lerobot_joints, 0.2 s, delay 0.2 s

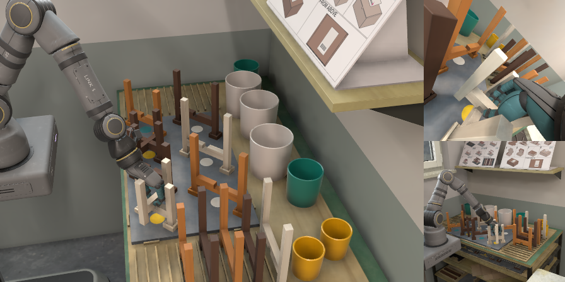R joints -14 29 -41 126 -50 -4 81, 436 -194 100, 1 3 -100, 69 -72 -2, 11, tips 13 26 104, 20 50 106, 5 50 105. Torso joints 589. Base. Camera 412 -1085 929, 16 79 -59, 98 -20 -1
{"j1.pos": -14.3, "j2.pos": 29.3, "j3.pos": -41.0, "j4.pos": 126.5, "j5.pos": -50.0, "j6.pos": -4.2, "j7.pos": 80.5, "grip.pos": 14, "thumb_x.pos": 13.1, "thumb_y.pos": 26.2, "thumb_z.pos": 104.5, "index_x.pos": 20.2, "index_y.pos": 50.1, "index_z.pos": 105.8, "middle_x.pos": 5.4, "middle_y.pos": 50.4, "middle_z.pos": 105.1, "t1.pos": 589.3, "forward.pos": 0.0, "left.pos": 0.0, "turn_left.pos": 0.0}

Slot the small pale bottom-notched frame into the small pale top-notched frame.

{"j1.pos": -17.4, "j2.pos": 32.7, "j3.pos": -44.6, "j4.pos": 126.3, "j5.pos": -55.9, "j6.pos": -7.5, "j7.pos": 88.3, "grip.pos": 0, "thumb_x.pos": 16.3, "thumb_y.pos": 46.5, "thumb_z.pos": 97.4, "index_x.pos": 18.1, "index_y.pos": 39.1, "index_z.pos": 101.7, "middle_x.pos": 4.8, "middle_y.pos": 41.7, "middle_z.pos": 101.1, "t1.pos": 589.1, "forward.pos": 0.2, "left.pos": 0.1, "turn_left.pos": 0.0}
